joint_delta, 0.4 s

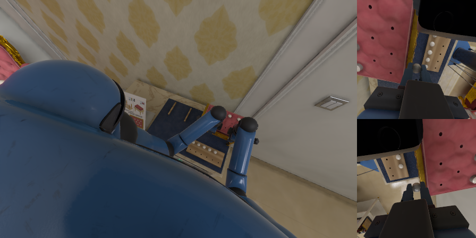R joints -19 10 106 -1 -112 -80, 487 -100 226, 7 2 -100, 99 14 7, 22. L joints -25 10 106 1 -111 -57, 468 25 225, 7 -4 -100, -99 -14 -6, 22. Torso joints 830. Base. Camera 98 14 941, 39 29 -87, 57 -82 -2

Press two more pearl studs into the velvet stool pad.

R510675263502529492479 L570650306498508428478 B500500500
